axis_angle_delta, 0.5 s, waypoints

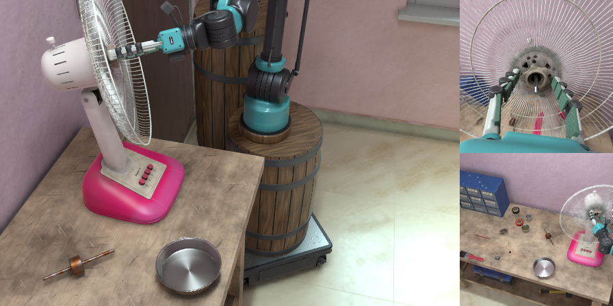R 479 -565 1301, -19 -96 -20, -80 27 -53, 70. Camera 1589 -673 1937, -71 25 -66, 33 94 1

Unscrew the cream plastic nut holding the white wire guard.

position: 0.0 0.0 0.0; rotation: -0.19 -0.96 -0.20 62.9
